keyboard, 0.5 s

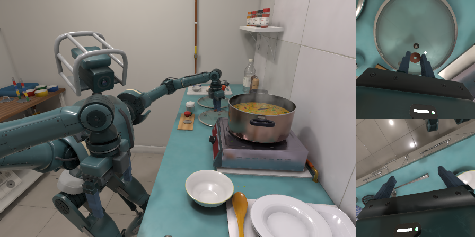R -164 365 385, 0 100 0, 32 0 95, 110. L 224 483 1198, 9 100 3, 35 0 -94, 27. Base. Camera 1411, -1 41 91, 100 3 0

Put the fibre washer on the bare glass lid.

L> d8 f1 w4 x27
